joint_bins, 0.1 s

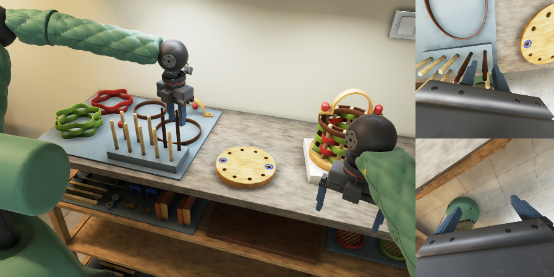R joints 116 83 -87 123 -71 112 -136, 524 -486 138, 0 0 -100, 0 -100 0, 110. L joints 137 33 -117 112 126 -79 59, 639 62 155, 0 1 -100, -13 -99 -1, 34. Torso joints 353. Camera -93 -517 718, 70 44 -57, 53 -85 -1

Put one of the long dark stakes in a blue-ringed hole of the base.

128 128 128 128 128 128 128 255 128 128 128 128 128 128 128 80 128
